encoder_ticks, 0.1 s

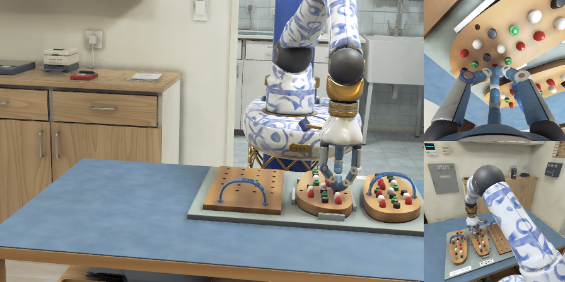R joints -20 46 -12 84 11 50 -114, 586 116 859, 1 0 -100, -48 88 0, 0, tips 0 -5 146, 6 5 146, -6 4 146. Torso joints 516. Base. Camera 1938 20 1269, -96 -13 -24, -14 99 3
1815,2571,1908,3007,2178,2621,752,0,0,-5,146,6,5,146,-6,4,146,516,0,0,2048

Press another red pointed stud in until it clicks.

1816,2556,1908,3010,2173,2634,755,0,0,1,144,-1,-1,142,2,-1,142,515,0,0,2048
